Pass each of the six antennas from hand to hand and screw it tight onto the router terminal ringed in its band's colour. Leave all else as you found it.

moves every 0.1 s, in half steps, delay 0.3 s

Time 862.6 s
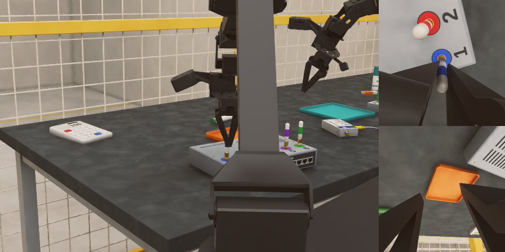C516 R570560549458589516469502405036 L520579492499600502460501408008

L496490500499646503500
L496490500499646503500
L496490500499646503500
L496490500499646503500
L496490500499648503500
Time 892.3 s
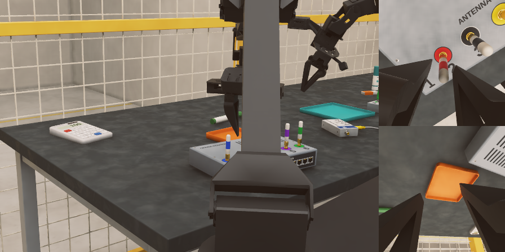C516 R569560549458589516469502405036 L529578496498600502593502464021

hold
L503492501501550502479
L504492498499600503500
L502492499497638503500
L500492500497646503500
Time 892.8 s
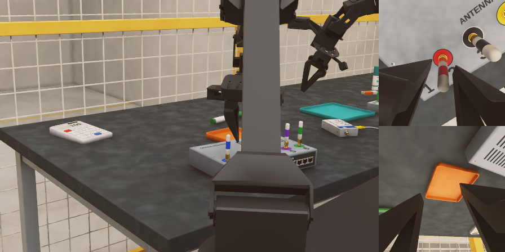C516 R569560549458589516469502405036 L529579496498600502593502463021

L500492500497648503500
L500490500497648503500
L500490500497646503500
L500490500497646503500
L500490500497648503500
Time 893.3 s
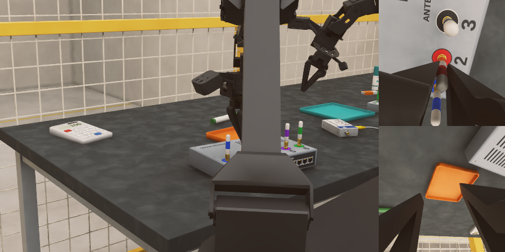C516 R569560549458589516469502405036 L529579496498600502507502400008

L500490500497648503500
L500490500497648503500
L500490500497646503500
L500490500496646502500
L501490502496648502500
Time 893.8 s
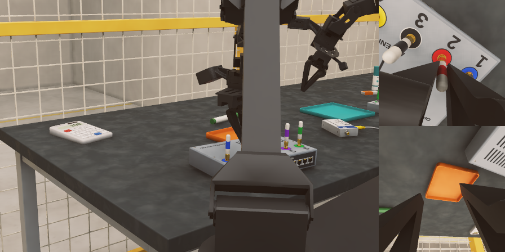C516 R569560549458589516469502405036 L529579496498600502414499449008

L501490502496648502500
L501490502499646503500
L501490502499646503500
L500490500499646503500
L500490500499648503500
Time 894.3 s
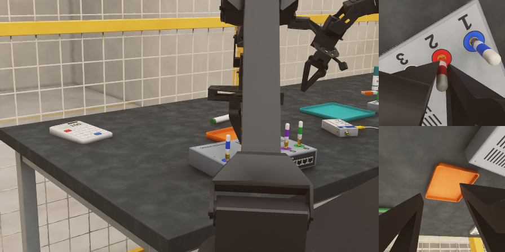C516 R569560549458589516469502405036 L529579496498600501411498545008

L500490500499648503500
L500490500499646503500
L500490500499646503500
L500490500499646503500
L500490500498632501511
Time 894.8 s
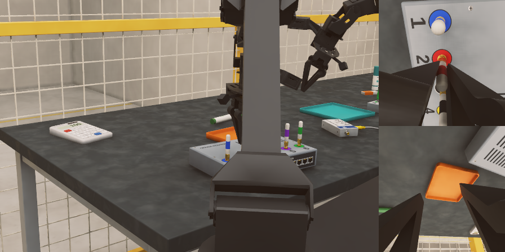C516 R569560549458589516469502405036 L529579496498600501500499600008

L500490500500550500500
L501488502502454499500
L499488503505382498500
L500488504505358498500
L500488504505354498500
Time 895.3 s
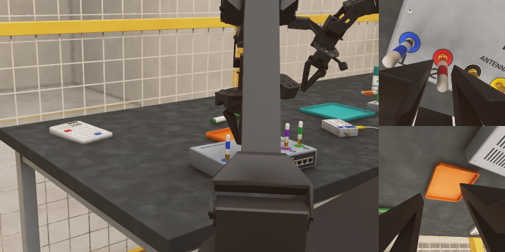C516 R569560549458589516469502405036 L529579496498600501572501569019

L500488504505354498500
L500488504505352498500
L502488504505352498500
L502488504505352498500
L502488504505354498500
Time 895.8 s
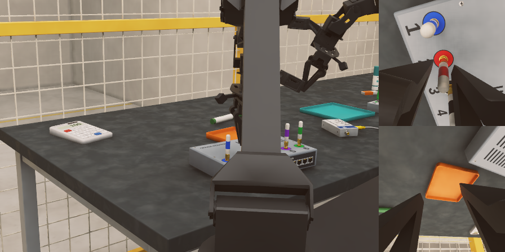C516 R569560549458589516469502405036 L529579496498600501476499597019

L502488504505354498500
L502488504505354498500
L502488504505352498500
L502488504505352498500
L500488504505354498500
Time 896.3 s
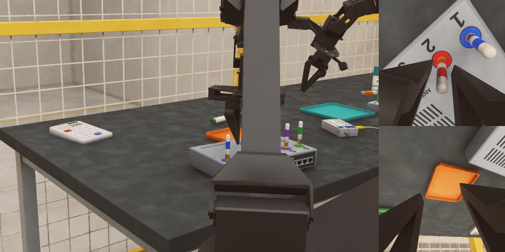C516 R569560549458589516469502405036 L529579496498600501402498522019

L500488504505354498500
L500488504505354498500
L500488504507352497500
L500488504505352498500
L500488504505352498500
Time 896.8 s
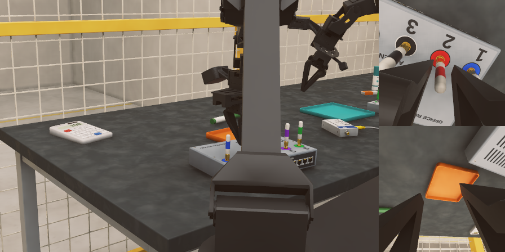C516 R569560549458589516469502405036 L529579496498600501437499422019

L500486504505354498500
L500486504505354498500
L500486504505352498500
L500486504505360498500
L500486504505402498500
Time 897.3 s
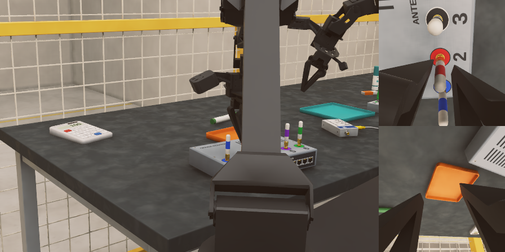C516 R569560549458589516469502405036 L529579496498600500541501409019

L500486504504450500500
L500486504504484500500
hold
L501486506504508500481
L499486507504548500500
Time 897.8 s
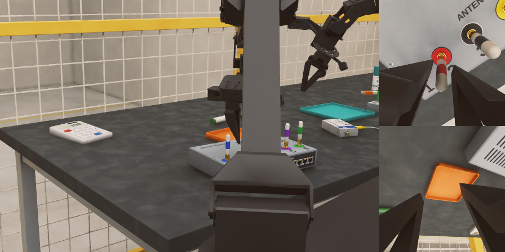C516 R569560549458589516469502405036 L529579495498600500593502463019

L498486510504598500500
L500486509503632501500
L500486509503644503500
L502486508503646503500
L502486508503646503500
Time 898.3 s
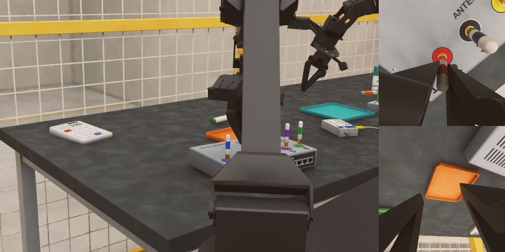C516 R569560549458589516469502405036 L529579496498600501575502433008

L502486505503648501500
L502486505501648502500
L502486505501646502500
L502486504501646502500
L502486504502646504500
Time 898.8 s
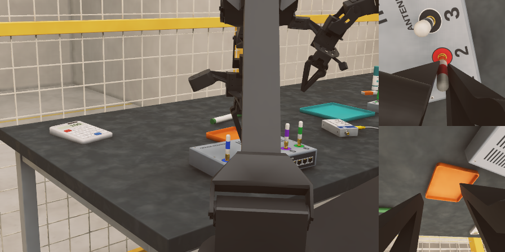C516 R569560549458589516469502405036 L529579496498600502474501403008

L500486504502648504500
L500486504502648504500
L499486503500648504500
L497486503500646504500
L497486503500646504500
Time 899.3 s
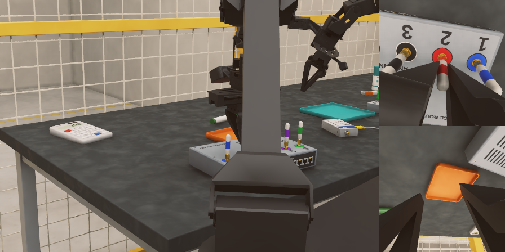C516 R569560549458589516469502405036 L529579496498600502402499480008

L497486503500646504500
L495484504500646504500
L495484504500646504500
L495484504500646504500
L494484505502646504500
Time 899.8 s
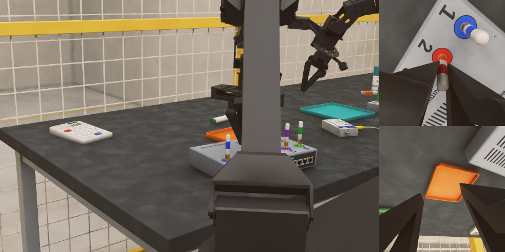C516 R569560549458589516469502405036 L529579496498600502447497585008

L494484505502646504500
L494484507502646504500
L494484507502630504512
L494484507504548500500
L495484509505452498500
